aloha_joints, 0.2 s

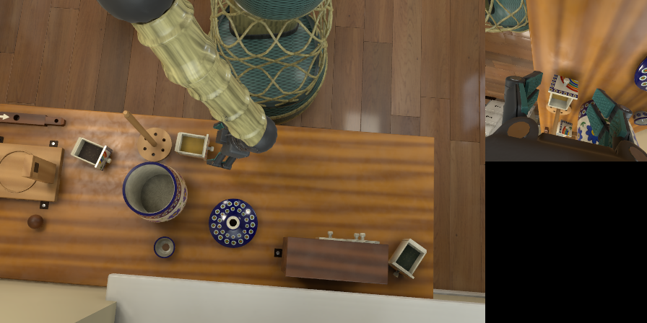R joints 138 8 20 127 -62 -48 172, 541 -202 93, -10 -41 -91, 97 -23 0, 88. Torso joints 602. Base. Camera 793 -162 1291, -17 2 -99, 7 100 0
[2.417, 0.140, 0.352, 2.221, -1.091, -0.843, 3.010, 0.79, 0.602, 0.000, 0.000, 0.000]

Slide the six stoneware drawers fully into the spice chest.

[2.403, 0.103, 0.314, 2.222, -1.090, -0.787, 3.009, 0.79, 0.602, 0.000, 0.000, 0.000]
